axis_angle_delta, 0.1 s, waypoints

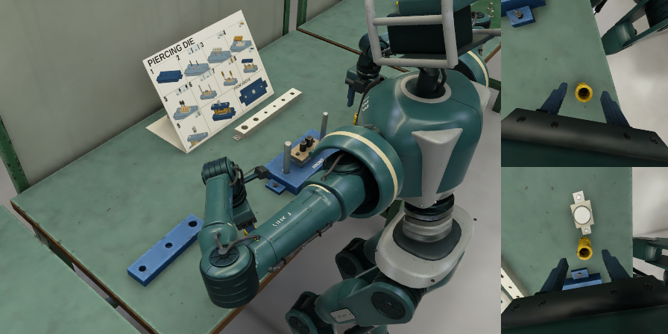R 298 -292 920, 0 0 -100, -100 1 0, 64. L 259 275 901, -17 -29 -94, -86 51 0, 63. Base. Camera -256 884 1834, 47 -56 -68, -76 -65 0

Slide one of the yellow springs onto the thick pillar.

right position: -0.1 0.0 0.0; rotation: 0.18 -0.66 -0.73 0.4
left position: 0.0 0.0 -2.4; rotation: 0.17 -0.13 0.98 0.4
base: 0.1 0.0 0.0
